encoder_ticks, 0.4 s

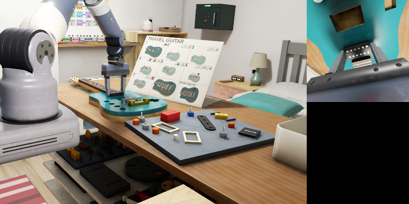R joints -32 52 77 -1 51 124, 496 258 54, 0 -1 -100, -100 2 -1, 63. Torso joints 526. Base. Camera -177 -810 354, 62 74 -26, 78 -63 4
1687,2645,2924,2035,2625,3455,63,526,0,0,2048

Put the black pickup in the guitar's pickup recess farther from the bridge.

1688,2645,2922,2037,2626,3453,78,526,0,0,2048
